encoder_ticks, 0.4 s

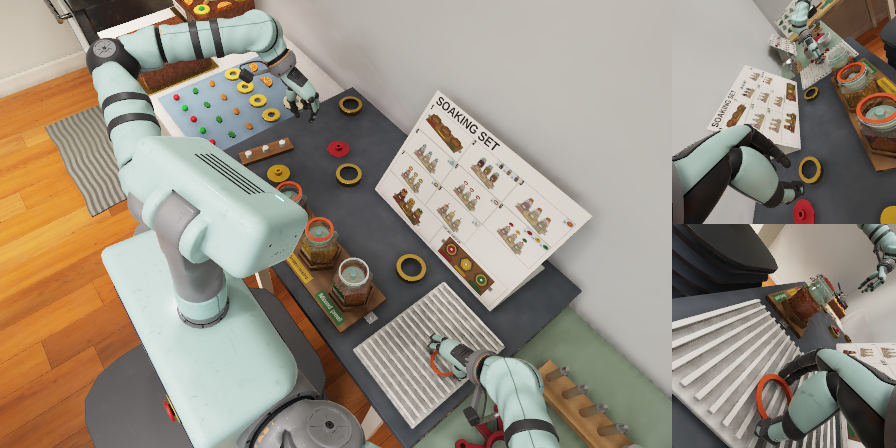R joints 70 90 -78 122 130 -48 -49, 394 -238 868, 6 0 -100, 1 100 0, 54, tips 13 7 104, 20 74 106, 6 74 105. L joints 105 106 -91 105 153 -72 -27, 454 354 1052, 0 0 -100, -50 87 0, 11, tips 12 -23 104, 12 -56 106, 6 -36 62. Torso joints 207. Base. Camera 65 -275 1745, 33 42 -84, 81 -59 2
2840,3075,1162,3432,3532,1506,1486,54,13,7,104,20,74,106,6,74,105,3242,3249,1014,3245,3794,1226,1741,11,12,-23,104,12,-56,106,6,-36,62,207,0,0,2048

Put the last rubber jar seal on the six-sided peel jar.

2840,3075,1162,3432,3532,1506,1486,48,13,10,104,20,72,106,6,70,105,3242,3249,1014,3245,3794,1226,1741,11,12,-22,104,13,-57,105,6,-36,62,207,0,0,2048
